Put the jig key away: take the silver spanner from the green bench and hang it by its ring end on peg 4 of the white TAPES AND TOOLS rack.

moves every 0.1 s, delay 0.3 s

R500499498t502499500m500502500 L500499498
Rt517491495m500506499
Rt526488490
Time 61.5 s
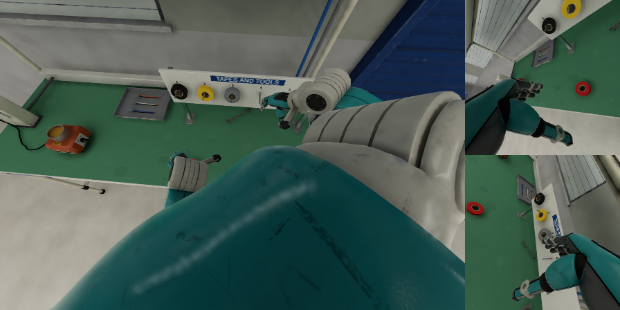C566 R528588317500600500436500576063t510492581i514569582m503570583r492570580l481569568e576553265 L470604286500600500564500423063t510508581i514431582m503430583r492430580l481431568e467582222 E460566

Rt525489489
Rt521494489
Rt518499490
Rt518502490
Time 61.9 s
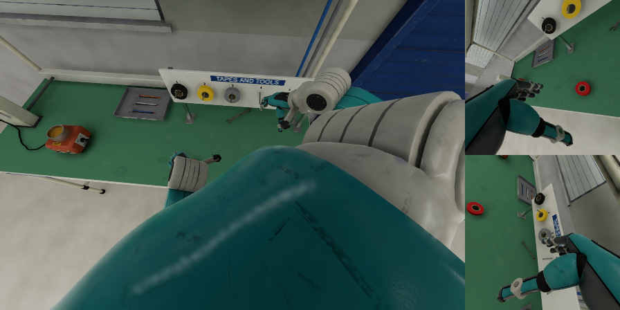C566 R528588317500600500436500576063t532482574i514569582m503575582r492570580l481569568e576553265 L470604286500600500564500423063t510508581i514431582m503430583r492430580l481431568e467582222 E460566

Rt519504487
Rt518506485
Rt517506481
Rt515507478
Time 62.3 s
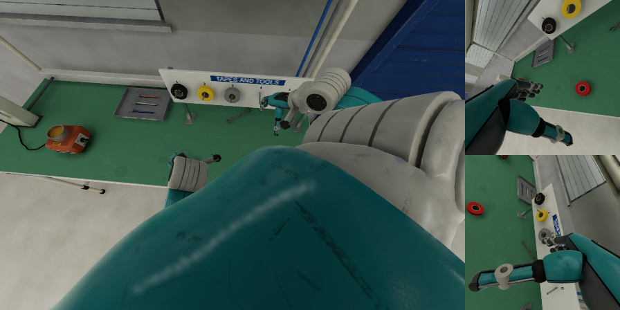C566 R528588317500600500436500576063t555484562i514569582m503576582r492570580l481569568e576553265 L470604286500600500564500423063t510508581i514431582m503430583r492430580l481431568e467582222 E460566

Rt512508478
Rt509510477
Rt506508482
hold
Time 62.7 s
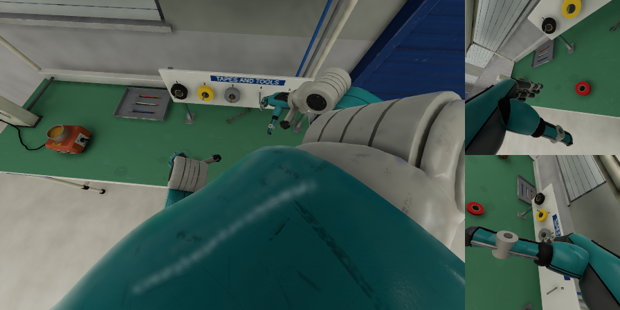C566 R528588317500600500436500576063t575493539i514569582m503576582r492570580l481569568e576553265 L470604286500600500564500423063t510508581i514431582m503430583r492430580l481431568e467582222 E460566

hold
R499499497
R499499496
hold
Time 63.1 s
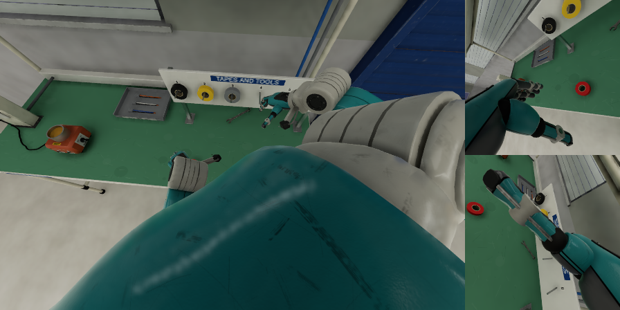C566 R528588317500600500436500576058t581505523i514569582m503576582r492570580l481569567e576553265 L470604286500600500564500423063t510508581i514431582m503430583r492430580l481431568e467582222 E460566

hold
R499498500 L499500498
R496492506500504500500e496506508 L496500495
R492485513499509500500e492510517 L491500491
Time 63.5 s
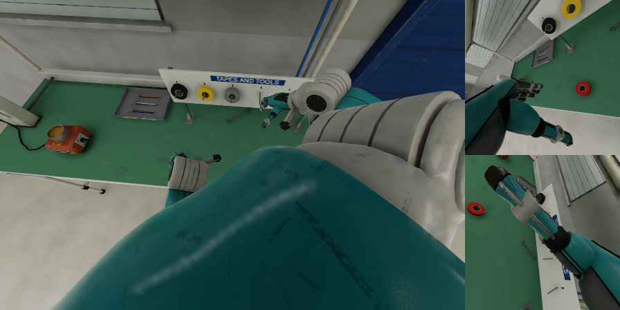C566 R527588316500600500436500577059t581504522i514569582m503576582r492570580l481569568e576553265 L470604286500600500564500423063t510508581i514431582m503430583r492430580l481431568e467582222 E460566

R488477520499513501500e490505531 L484499486
R485471526498515501500 L478500480
R483469529498517501500 L473500476e478498477
R483469529498517501500 L470499474e475495474
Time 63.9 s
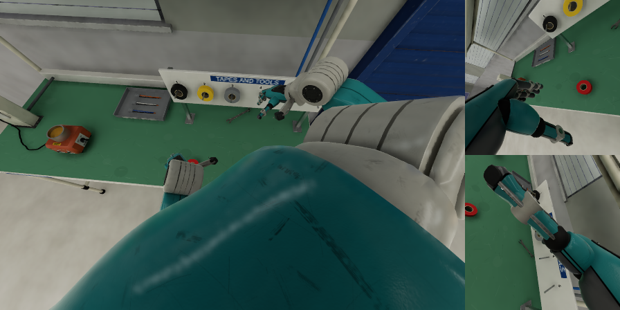C566 R524582322500600498445501583059t581503522i514569582m503576582r492570580l481569568e573556273 L466604283500600500564500423063t510508581i514431582m503430583r492430580l481431568e464582218 E460566

R483469528498517501500 L469499472e477493472
R484469527499517502500 L470500472
R487472524499515502500 L472500475
R490476521499513501500e486423518 L476499478
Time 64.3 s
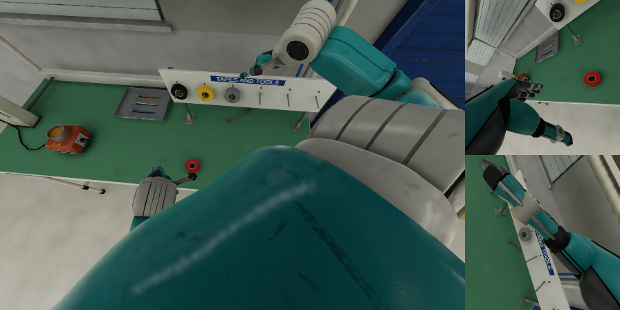C567 R517569335497600495467504594060t581503522i514569582m503576582r492570580l481569567e569545293 L454604273500600500564500423063t510508581i514431582m503430583r492430580l481431568e455580207 E460566

R493481516500511501500e483439510 L482499483
R493487510500507501500 L488500488
R497492504
R499497500
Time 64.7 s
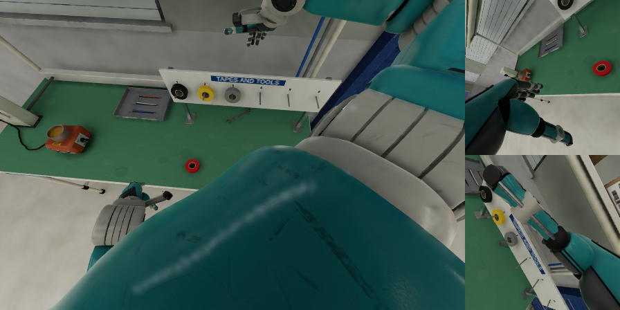C566 R512559345495600494487505599060t581503522i514569582m503576582r492570580l481569567e563518302 L444604264500600500564500423063t510508581i514431582m503430583r492430580l481431568e449576197 E460566

L501499499
hold
hold
L499500498
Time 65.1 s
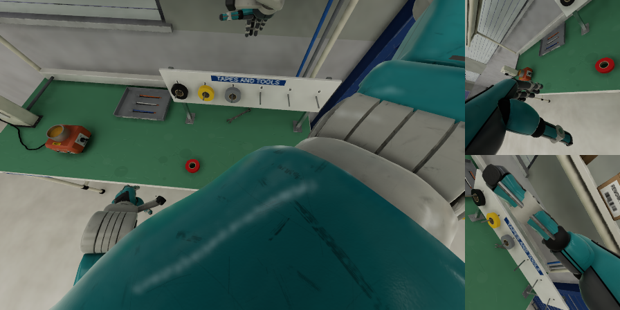C567 R511557347494600494490505599060t581502521i514569582m503576582r492570580l481569567e561514302 L442604263500600500564500423063t510508581i514431582m503430583r492430580l481431568e448575195 E460566

R500499497
R501499497
R501499497
hold
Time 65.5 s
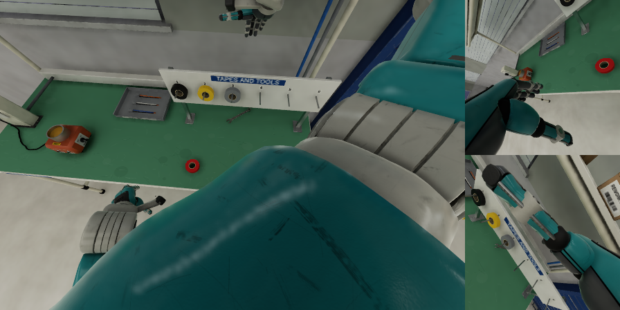C567 R511557347494600494489505599060t581502521i514569582m503576582r492570580l481569567e561514302 L442604263500600500564500423063t510508581i514431582m503430583r492430580l481431568e448575195 E460566

hold
R500500498 L500500498
R500502497 L500503498
R500505497e499504500 L500506498e502508501
R500509498e498508500 L500510498e504514501
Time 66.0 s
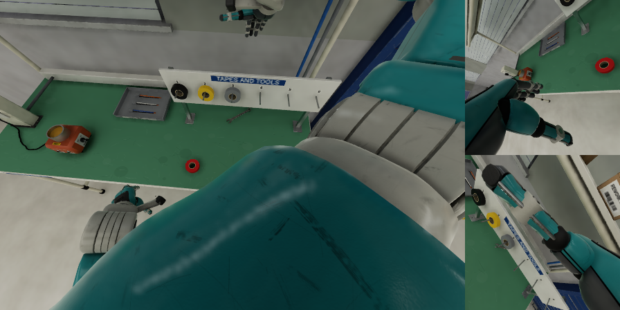C567 R512557347494600494489505599060t581502521i514569582m503576582r492570580l481569567e561515302 L442604263500600500564500423063t510508581i514431582m503430583r492430580l481431568e448575195 E460566

R501512498e498511500 L500512498e503517501
R501515498e499514500 L500515498e503518501
R500518498e499517501 L500519498e503521501
R500521497e498519501 L500522498e503522501
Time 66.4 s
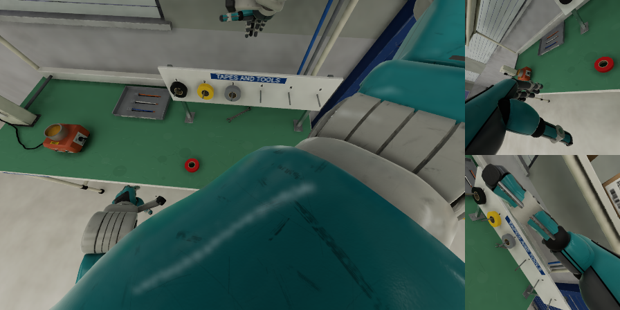C566 R512557347494600494489505599061t581502521i514569582m503576582r492570580l481569567e561514302 L442604263500600500564500423063t510508581i514431582m503430583r492430580l481431568e450576195 E460566

R500523497e499520501 L499524498e504523501
R500525498e498521501 L499525498e504523501
R500523498e499521501 L500523498e503523501
R500521498e499521501 L500522499e502522501
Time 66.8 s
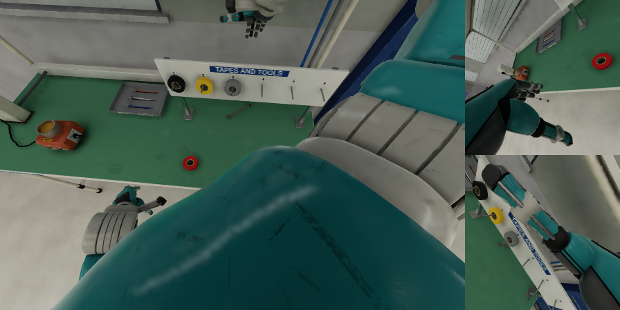C567 R512558347494600494489505599061t581502521i514569582m503576582r492570580l481569567e561514302 L442605263500600500564500423063t510508581i514431582m503430583r492430580l481431568e451576195 E460566

R500520498e499520501 L500521499e502521501
R500518498e499518500 L500519498e502521501
R500518497e499518500 L500519498e501521501
R501520497e499519500 L500520498e501521501
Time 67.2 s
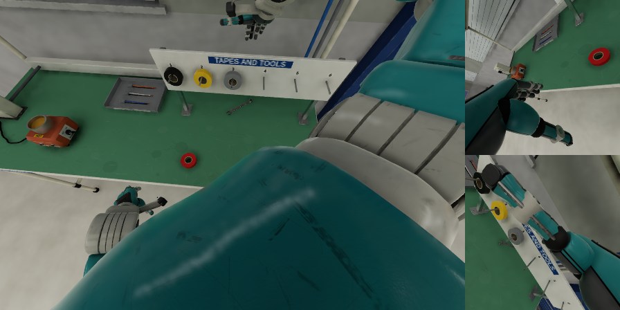C567 R512559347494600494489505599061t581502521i514569582m503576582r492570580l481569567e561514302 L442606263500600500564500423063t510508581i514431582m503430583r492430580l481431568e453577195 E460566

R501520498e499520501 L500519498e501521501
R500520498e499520501 L500520498e502522501
R500519498e499520501 L500520499e502522502
R500518498e499520501 L500520499e501521502
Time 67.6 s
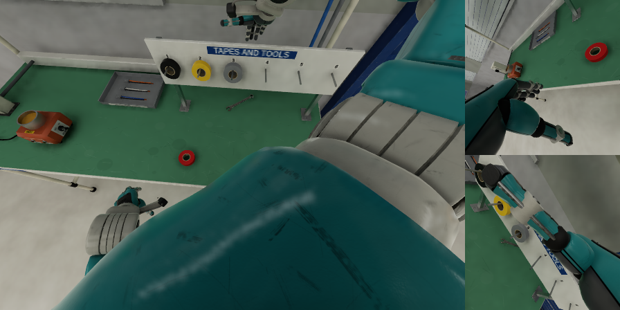C566 R512559346494600494489505599061t581502521i514569582m503576582r492570580l481569567e562514302 L443606262500600500564500423063t510508581i514431582m503430583r492430580l481431568e453577195 E460566

R500518498e499519501 L500519498e501521501
R500520498e499520501 L500521498e501522501
R501521498e499521501 L500521498e501522501
R501522498e499521501 L500522498e502522501
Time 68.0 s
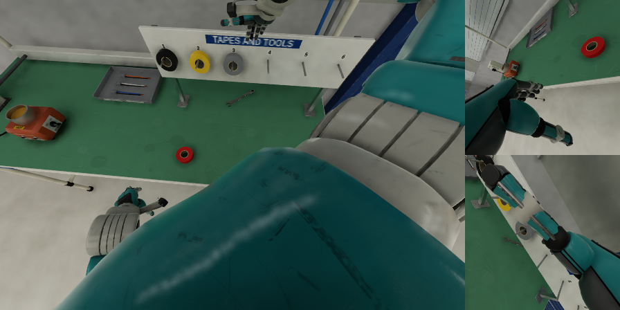C567 R512559346494600494489505599061t581502521i514569582m503576582r492570580l481569567e562514302 L443606262500600500564500423063t510508581i514431582m503430583r492430580l481431568e455577194 E460566

R500521498e499521501 L500521499e502522501
R500519498e499520501 L500520499e501522502
R500518498e499520501 L500519499e500522501
R500520498e499521501 L500521498e501522501
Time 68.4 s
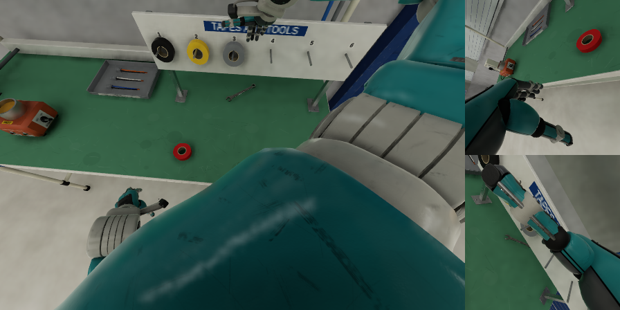C567 R512559346494600494489505599061t581502521i514569582m503576582r492570580l481569567e562515302 L443606262500600500564500423063t510508581i514431582m503430583r492430580l481431568e456578194 E460566

R500521498e499522501 L500521498e501522501
R500521498e500522501 L500521498e502522501
R501520498e500522501 L500520499e501522502
R501520498e500522501 L500521499e501522502
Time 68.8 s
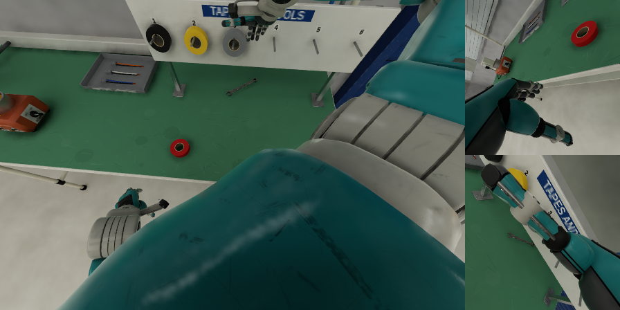C567 R513559345494600494489505599061t581502521i514569582m503576582r492570580l481569567e563515301 L443606261500600500564500423063t510508581i514431582m503430583r492430580l481431568e456578194 E460566

R500519497e499521501 L500520499e501522501
R500520497e499521501 L500520498e501522501
R500520498e499522501 L499521498e501522501
R501520499e500523501 L499521499e501522502
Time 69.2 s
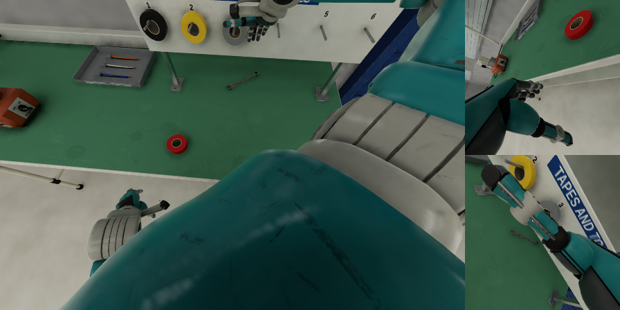C567 R513559345494600494489505599061t581502521i514569582m503576582r492570580l481569567e563516301 L444606261500600500564500423063t510508581i514431582m503430583r492430580l481431568e458578193 E460566

R501521498e500522501 L500522499e502522502
R500520498e499522501 L501521498e502522501
R500520498e499523501 L500520498e502522501
R501520498e500523501 L500520499e501522502
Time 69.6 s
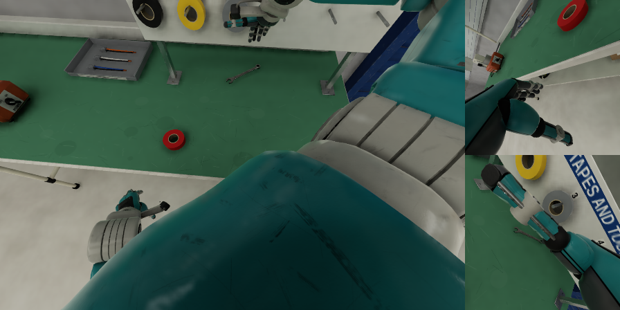C567 R514559344494600494489505599061t581502521i514569582m503576582r492570580l481569567e564516300 L444606260500600500564500423063t510508581i514431582m503430583r492430580l481431568e459578193 E460566

R501520498e500523501 L500521499e502522502
R500521498e500523501 L500521499e502522501
R500521498e500523501 L500521499e502522501
R501519498e500524501 L500520499e502522501
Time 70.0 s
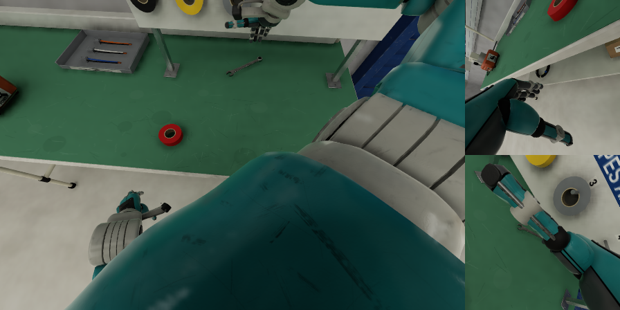C567 R514559344494600494489505599061t581502521i514569582m503576582r492570580l481569567e565517300 L445606260500600500564500423063t510508581i514431582m503430583r492430580l481431568e460578192 E460566

R501517498e500523501 L500518498e502522502
R500515498e500522501 L500515498e502522502
R500512498e500519501 L500512499e502518503
R501508498e500512500 L500509499e502512502
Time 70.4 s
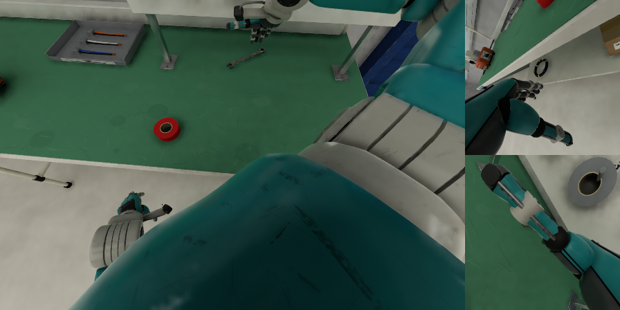C567 R515558343494600494489505599061t581502521i514569582m503576582r492570580l481569567e566519299 L446605259500600500564500423063t510508581i514431582m503430583r492430580l481431568e462579192 E460566

R501505498e500506500 L500505499e502507502
Le502503502
hold
R501499498
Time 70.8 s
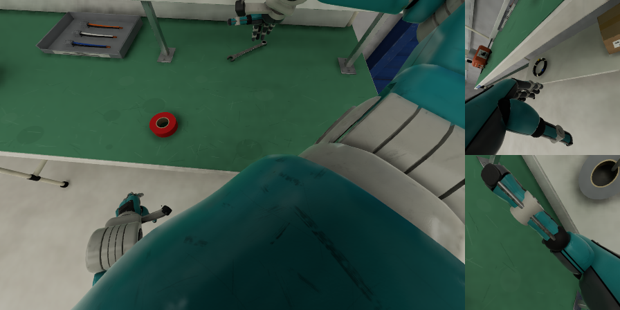C567 R515557342494600494489505599061t581501521i514569582m503576582r492570580l481569567e566519299 L446604258500600500564500423063t510508581i514431582m503430583r492430580l481431568e464579192 E460566

hold
hold
R501500498 L500501499
R500505498e499505501 L500505499e504506502
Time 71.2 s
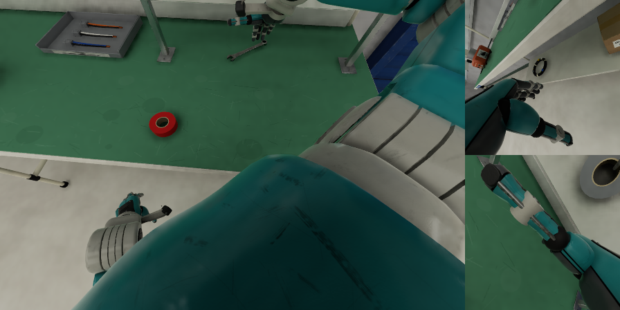C567 R515557342494600494489505599061t581501521i514569582m503576582r492570580l481569567e566520299 L446604258500600500564500423063t510508581i514431582m503430583r492430580l481431568e464579192 E460566

R500513498e499514501 L500513498e509515503
R501520498e500523501 L500521498e510522503
R501525498e500529502 L499525499e510524503
R500526498e500534502 L499526499e509523503
R501524498e500537502 L500524499e508522503
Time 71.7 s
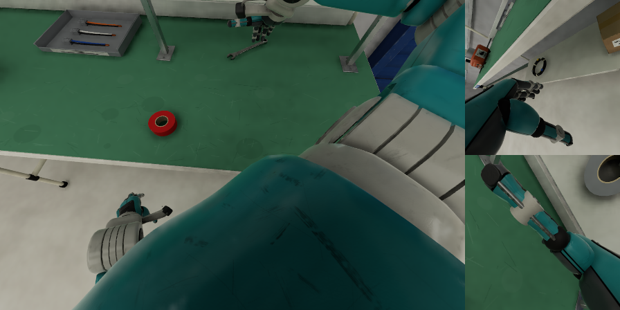C566 R516557342494600494489505599061t581501521i514569582m503576582r492570580l481569567e567522299 L447604258500600500564500423063t510508581i514431582m503430583r492430580l481431568e467581192 E460566

R501521498e500528501 L500521499e507522503
R501516498e500517500 L500517499e507522504
R501510498e500511500 L500511499e506519505
R501503498e500507500 Le505510504
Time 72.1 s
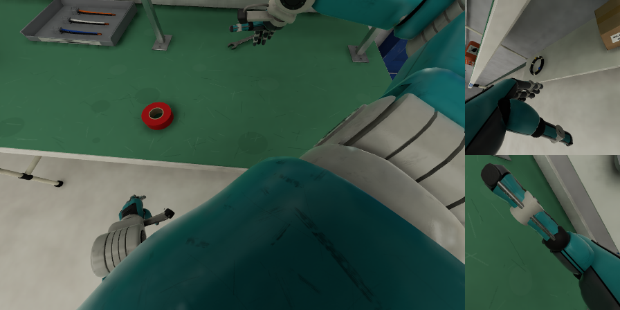C567 R516559341494600494489505599061t581501521i514569582m503576582r492570580l481569567e568526298 L447606257500600500564500423063t510508581i514431582m503430583r492430580l481431568e472581191 E460566

Re500502500
hold
hold
hold
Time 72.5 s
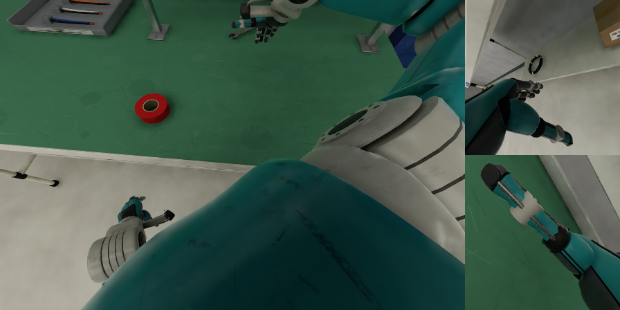C567 R517556340494600494489505599061t581501521i514569582m503576582r492570580l481569567e569522297 L448604256500600500564500423063t510508581i514431582m503430583r492430580l481431568e475580192 E460566

E500494
E499472
E498440
E496407
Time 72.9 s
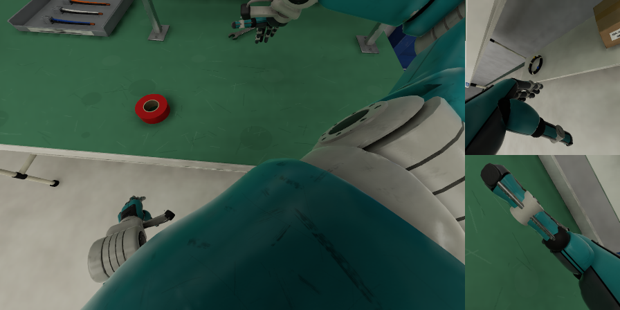C566 R517557340494600494489505599061t581501521i514569582m503576582r492570580l481569567e569523297 L448604256500600500564500423063t510508581i514431582m503430583r492430580l481431568e475580192 E460566

E495383
E495372
E496377
E496398
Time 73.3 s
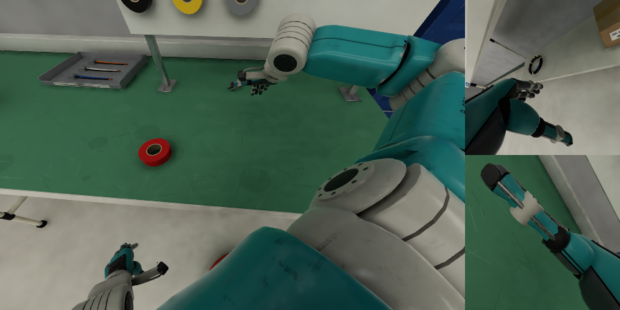C546 R516563335494600494488505599061t581501521i514569582m503576582r492570580l481569567e568529293 L448610250500600500565500424063t510508581i514431582m503430583r492430580l481431568e475586186 E459546

E497431
hold
hold
hold
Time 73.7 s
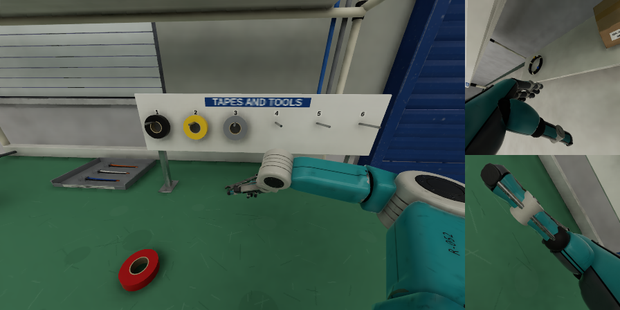C519 R514574332494600494487505599061t581501521i514569582m503576582r492570580l481569567e567540290 L447621246500600500566500425063t510508581i514431582m503430583r492430580l481431568e476597183 E458519

hold
hold
hold
R500500500501500500500
R499504507504500501500
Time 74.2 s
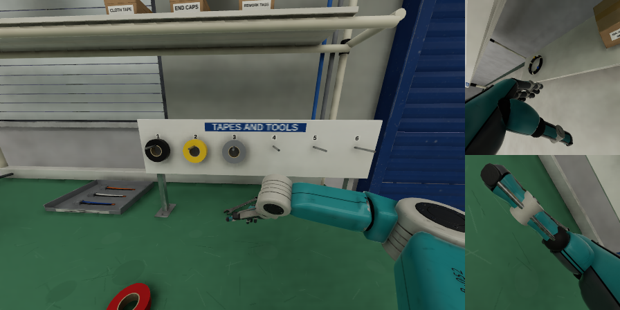C516 R514575332494600494486505599061t581501521i514569582m503576582r492570580l481569567e567541291 L447622246500600500566500425063t510508581i514431582m503430583r492430580l481431568e476598182 E458516

R498510517508499502500
R497515530513498503500
R496518539516498503500
R495519543516498503500
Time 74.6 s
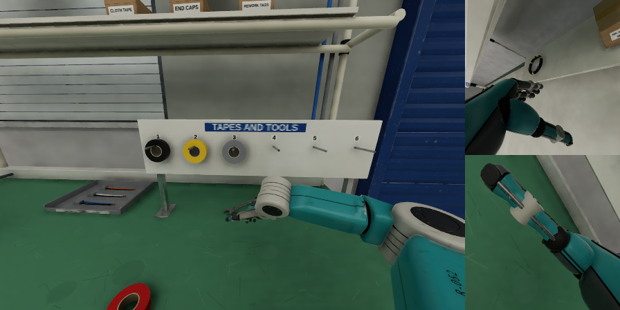C516 R513577336493600500486499599061t581501521i514569582m503576582r492570580l481569567e566545292 L447622246500600500566500425063t510508581i514431582m503430583r492430580l481431568e476598183 E458516

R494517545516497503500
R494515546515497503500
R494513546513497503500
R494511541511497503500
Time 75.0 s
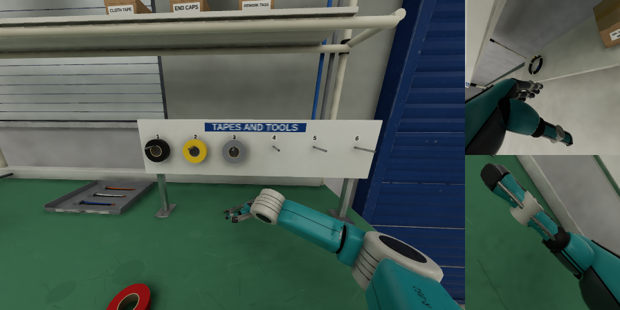C516 R511585355488597522483476596061t581501521i514569582m503576582r492570580l481569567e559562294 L447622246500600500566500425063t510508581i514431582m503430583r492430580l481431568e476598182 E458516

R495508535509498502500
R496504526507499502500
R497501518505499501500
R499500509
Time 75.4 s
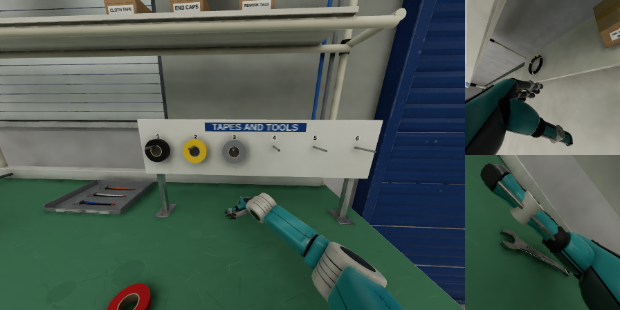C516 R509590374483592536480461590061t581501521i514569582m503576582r492570580l481569567e545568298 L447622246500600500566500425063t510508581i514431582m503430583r492430580l481431568e476598182 E458516

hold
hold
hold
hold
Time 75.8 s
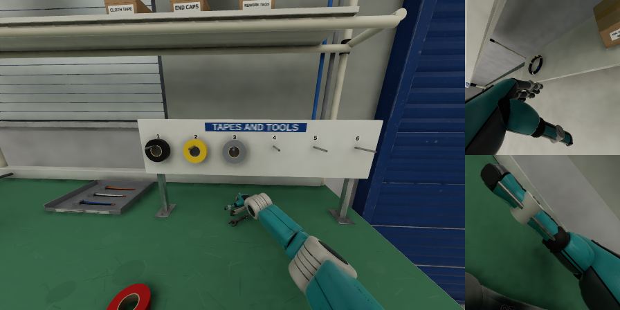C516 R508591379482590539480457588061t581501521i514569582m503576582r492570580l481569567e540567300 L447622246500600500566500425063t510508581i514431582m503430583r492430580l481431568e476598182 E458516

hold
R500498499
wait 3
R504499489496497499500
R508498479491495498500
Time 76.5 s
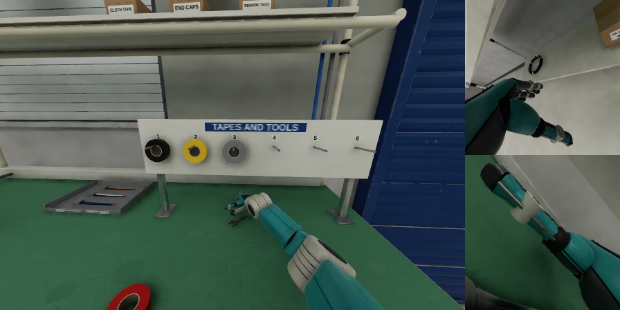C516 R508591379482590540480457588061t581501521i514569582m503576582r492570580l481569567e539567300 L447622246500600500566500425063t510508581i514431582m503430583r492430580l481431568e476598182 E458516

R512497472487494496500
R513496469486494495500
R510497472488494495500
R507498478491495496500
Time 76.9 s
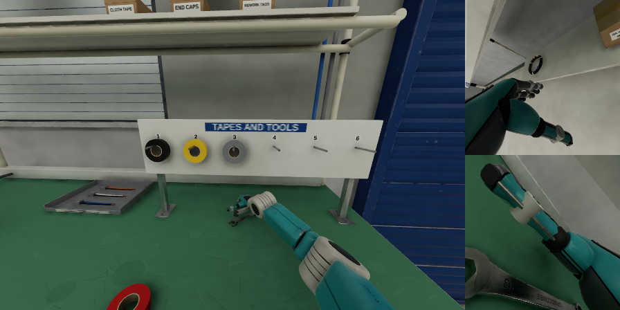C516 R511591372483594528474468591061t581501521i514569582m503576582r492570580l481569567e547566298 L447622246500600500566500425063t510508581i514431582m503430583r492430580l481431568e476598182 E458516

R504498487494497498500
hold
hold
hold
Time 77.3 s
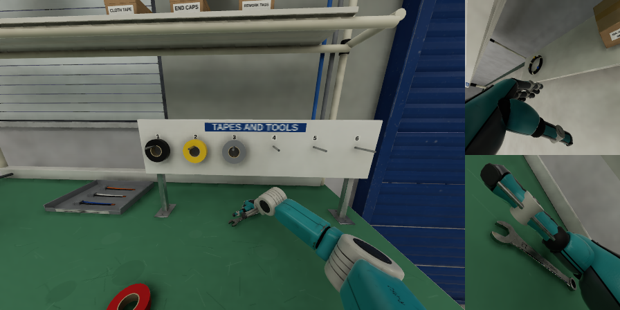C516 R515590363487598513466483592061t581501521i514569582m503576582r492570580l481569567e554562297 L447622246500600500566500425063t510508581i514431582m503430583r492430580l481431568e476598182 E458516

R501500498
R501503498
R500504498
R500505499
R500505499
